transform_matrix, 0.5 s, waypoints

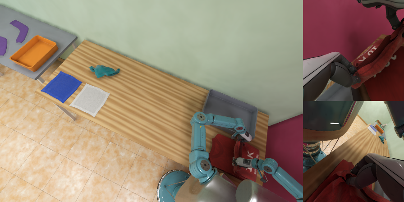R 355 19 169, 6 -13 -99, -40 91 -14, 2, tips 15 32 125, 21 47 125, 8 50 127. L 531 96 169, 5 -13 -99, -40 91 -14, 2, tips 15 -33 125, 22 -50 126, 2 -50 127. Base. Camera -213 437 1296, 35 28 -90, 74 -66 8
right matrix: -0.916 -0.398 0.056 0.355 -0.402 0.906 -0.129 0.019 0.000 -0.141 -0.990 0.169; gripper: 0.002; thumb: 0.015 0.032 0.125; index: 0.021 0.047 0.125; middle: 0.008 0.050 0.127
left matrix: -0.916 -0.397 0.049 0.531 -0.400 0.907 -0.130 0.096 0.007 -0.139 -0.990 0.169; gripper: 0.002; thumb: 0.015 -0.033 0.125; index: 0.022 -0.050 0.126; middle: 0.002 -0.050 0.127
base: 0.000 0.000 0.000

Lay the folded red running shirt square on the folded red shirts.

right matrix: -0.913 -0.408 0.015 0.334 -0.408 0.912 -0.028 0.063 -0.003 -0.032 -0.999 0.112; gripper: 0.000; thumb: 0.018 0.064 0.111; index: 0.018 0.029 0.115; middle: 0.005 0.038 0.120
left matrix: -0.912 -0.410 0.012 0.509 -0.410 0.911 -0.032 0.141 0.002 -0.034 -0.999 0.111; gripper: 0.000; thumb: 0.019 -0.067 0.111; index: 0.018 -0.029 0.115; middle: 0.005 -0.037 0.119
